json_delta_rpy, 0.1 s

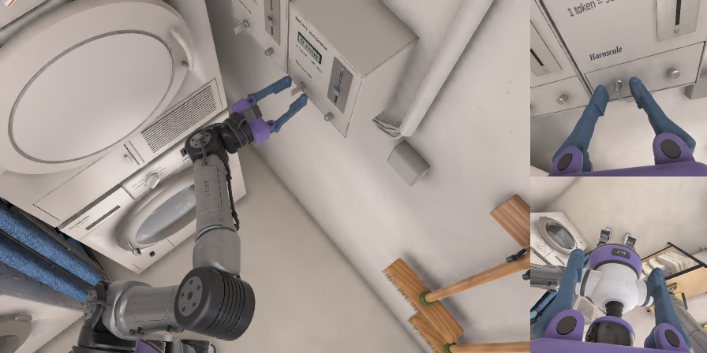R 304 53 133, 0 0 -100, 0 -100 0, 100. L 349 709 28, 71 71 -3, 71 -71 0, 34. Camera 382 217 942, -7 32 -94, 99 12 -3

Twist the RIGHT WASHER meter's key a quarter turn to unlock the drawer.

{"left": {"position": {"x": 0.7, "y": 0.7, "z": 0.1}}}
